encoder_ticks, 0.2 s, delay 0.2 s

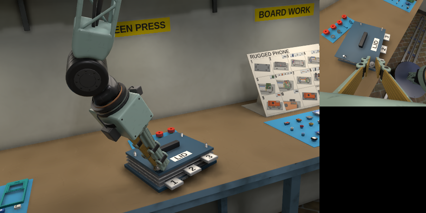R joints 53 31 123 -48 42 142, 249 -570 888, -46 -23 -86, -44 90 0, 21. Torso joints 27. Base. Camera 442 106 1277, -29 -91 -31, -94 33 -9
2650,2406,3451,1502,2530,3662,21,27,0,0,2048

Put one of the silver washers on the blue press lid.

2651,2407,3448,1510,2533,3653,31,27,0,0,2048
